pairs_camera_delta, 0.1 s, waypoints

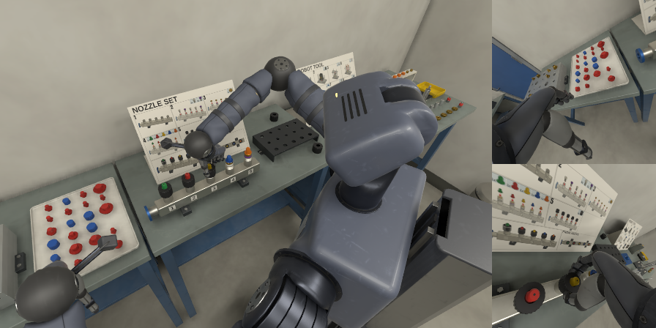R -126 15 893, -1 71 70, 17 -69 71, 35, tips 15 21 125, 24 71 126, 6 70 126, -10 43 56, -22 42 51. L -366 276 562, -1 71 70, 83 40 -40, 96, tips 15 12 123, 21 -106 124, 4 -106 125, -13 -107 122, -28 -104 102. Base. Camera 761, 1 -71 -70

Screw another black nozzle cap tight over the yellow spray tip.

R: position x=-1 y=+1 z=+0 rotation rx=+0.0 ry=-1.1 rz=-1.1 grip=+4 thumb thumb_x=+0 thumb_y=-1 thumb_z=+0 index index_x=+0 index_y=+3 index_z=+0 middle middle_x=+0 middle_y=+3 middle_z=+0 ring ring_x=+0 ring_y=-1 ring_z=+0 little little_x=+0 little_y=+0 little_z=+0 | L: position x=+0 y=+0 z=+0 | base forward=+0 left=+0 turn_left=-0.1
